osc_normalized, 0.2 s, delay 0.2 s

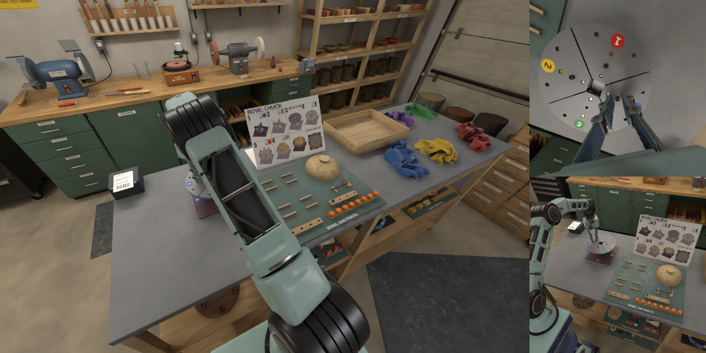R 672 66 131, 0 0 -100, -67 74 0, 19. Base. Camera -6 99 717, 66 -31 -68, -43 -90 0

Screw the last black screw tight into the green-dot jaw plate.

[-0.096, -0.171, 0.073, 0.000, 0.002, 0.122, 0.65, 0.000, 0.000, 0.000]
